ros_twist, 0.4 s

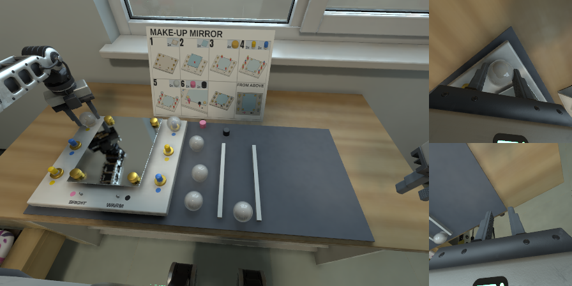R 301 -384 155, 0 0 -100, -30 -96 0, 30. L 537 476 59, 0 0 -100, 66 -76 0, 49. Base. Head 5 52. Camera 115 6 509, 61 5 -79, 8 -100 0

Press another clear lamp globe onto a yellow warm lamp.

right_twist: {linear: {x: 0.000, y: 0.000, z: 0.000}, angular: {x: 0.00, y: 0.00, z: 0.00}}
right_gripper: {position: 0.030}
left_twist: {linear: {x: 0.000, y: 0.000, z: 0.000}, angular: {x: -0.01, y: 0.00, z: 0.00}}
left_gripper: {position: 0.062}
cmd_vel: {linear: {x: 0.000, y: 0.000}, angular: {z: 0.000}}
head: {pan: 0.00, tilt: 0.00}
